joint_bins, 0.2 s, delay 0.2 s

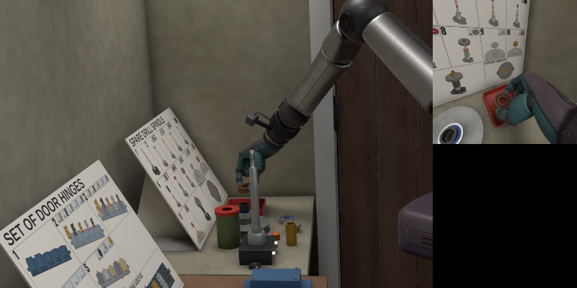R joints 0 53 -9 77 63 23 -45, 728 16 82, 2 32 -95, 99 -10 -1, 20, tips 15 22 124, 14 70 125, 7 45 62, -10 42 56, -22 42 51. Torso joints 674. Base. Camera -563 1080 559, 78 -59 -21, -61 -79 -7

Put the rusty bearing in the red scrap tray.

128 128 128 128 127 128 129 13 128 128 128 128 128 128 128 128 128 128 128 128 128 128 128 128 128 128 128
